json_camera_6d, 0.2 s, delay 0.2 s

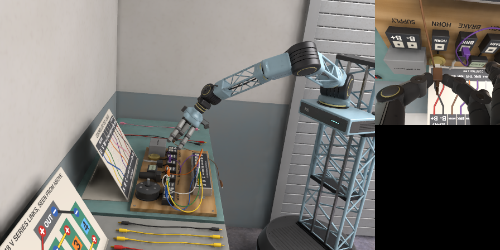R -61 55 1801, -65 73 20, 4 30 -95, 11, tips 0 -18 175, 30 96 176, 0 16 178, -30 94 177. Base. Camera 1612, 8 -94 -32
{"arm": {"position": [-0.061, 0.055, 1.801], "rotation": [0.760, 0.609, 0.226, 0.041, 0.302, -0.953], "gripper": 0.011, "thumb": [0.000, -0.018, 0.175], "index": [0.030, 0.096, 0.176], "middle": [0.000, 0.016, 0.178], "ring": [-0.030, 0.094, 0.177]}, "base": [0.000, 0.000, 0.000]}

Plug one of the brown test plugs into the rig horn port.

{"arm": {"position": [-0.079, 0.103, 1.811], "rotation": [0.726, 0.645, 0.238, 0.046, 0.299, -0.953], "gripper": 0.000, "thumb": [0.000, 0.002, 0.165], "index": [0.030, 0.096, 0.176], "middle": [0.000, -0.017, 0.159], "ring": [-0.030, 0.094, 0.177]}, "base": [0.000, 0.000, 0.000]}
